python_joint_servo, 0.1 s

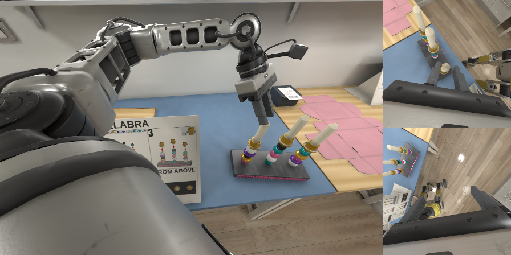R joints -9 137 38 86 -42 110 -154, 346 -313 523, 0 0 -100, 0 -100 0, 110. L joints 89 52 -82 108 -69 67 -34, 430 99 264, 2 -57 -82, -100 -4 0, 31. Torso joints 465. Base. Head 44 48. Camera 97 55 517, 48 47 -74, 70 -72 0
right.servo_j([-0.154, 2.394, 0.663, 1.506, -0.725, 1.916, -2.694])
right.gripper.move(0.110)
left.servo_j([1.561, 0.906, -1.436, 1.886, -1.210, 1.176, -0.597])
left.gripper.move(0.031)
torso.move(0.465)
base.move(0.000, 0.000, 0.000)
head.move(0.769, 0.833)

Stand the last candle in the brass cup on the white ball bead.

right.servo_j([-0.154, 2.396, 0.663, 1.505, -0.724, 1.916, -2.694])
left.servo_j([1.617, 1.009, -1.413, 1.872, -1.113, 1.268, -0.684])
head.move(0.767, 0.832)
